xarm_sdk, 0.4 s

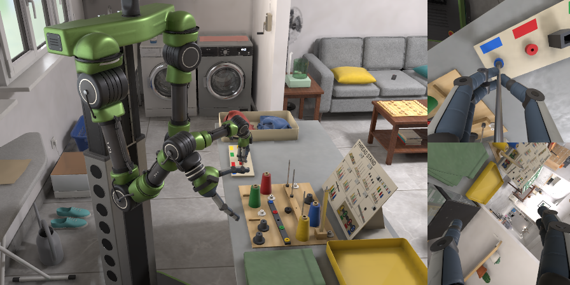R 540 -171 1230, 62 61 -49, -20 73 65, 126, tips 0 -75 146, 12 74 147, -12 74 147. L 195 579 888, 1 0 -100, -2 100 0, 0, tips 0 7 144, 12 -8 147, -12 -3 144. Base. Camera 1007 -1124 1932, -45 77 -45, 87 50 0
right.set_servo_cartesian([540.1, -170.9, 1229.7, 127.3, 35.4, 158.3])
right.set_gripper_position(850)
right.move_thumb(0.0, -74.9, 145.6)
right.move_index(11.5, 73.7, 146.7)
right.move_middle(-11.5, 73.7, 146.7)
left.set_servo_cartesian([195.2, 579.2, 888.4, -179.7, 0.3, -178.6])
left.set_gripper_position(0)
left.move_thumb(0.0, 6.7, 144.4)
left.move_index(11.5, -7.9, 146.7)
left.move_middle(-11.5, -3.3, 144.5)
base.move(0.0, 0.0, 0.0)

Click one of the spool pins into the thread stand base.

right.set_servo_cartesian([540.3, -169.0, 1230.5, 127.4, 35.4, 158.3])
right.move_index(11.5, 73.6, 146.8)
right.move_middle(-11.5, 73.6, 146.8)
left.set_servo_cartesian([195.2, 579.3, 889.4, -179.4, 0.4, -178.6])
left.move_thumb(0.0, 1.0, 142.0)
left.move_index(11.5, 0.0, 143.4)
left.move_middle(-11.5, -3.1, 144.1)
base.move(0.0, 0.1, 0.0)
